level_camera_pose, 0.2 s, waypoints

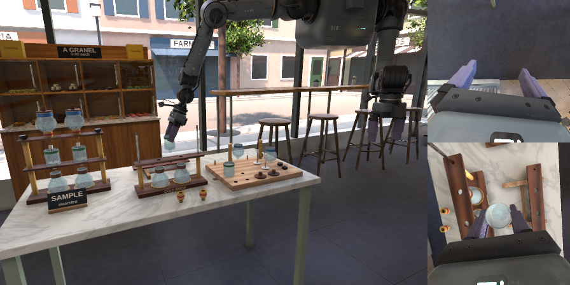R -211 265 1127, -38 91 -18, -43 0 90, 48. L 601 214 865, 0 100 0, 98 0 21, 94. Base. Camera 1181, 0 25 97, 100 2 0
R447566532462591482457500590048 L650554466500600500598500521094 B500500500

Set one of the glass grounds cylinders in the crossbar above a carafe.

R445562519462591482457500590042
